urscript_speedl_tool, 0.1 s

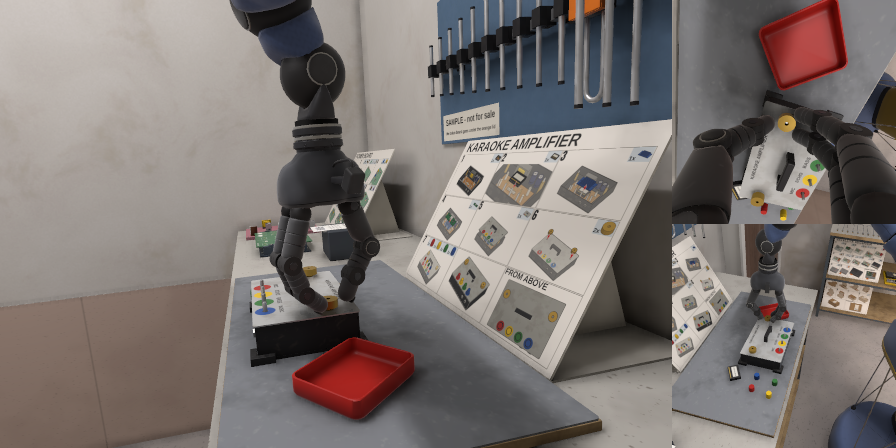R -20 166 511, 0 100 0, -89 0 -45, 24, tips 0 -24 177, 15 23 178, -15 22 178. Base. Camera 252, -1 16 99, 100 7 0

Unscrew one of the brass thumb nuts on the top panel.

speedl(in_tool([0.004, -0.003, 0.008, 0.02, -0.02, 1.82]), a=5)
rq_move(215)
set_thumb([0.000, 0.000, 0.000])
set_index([0.000, 0.000, 0.000])
set_middle([0.000, 0.000, 0.000])
set_base([0.000, 0.000, 0.00])
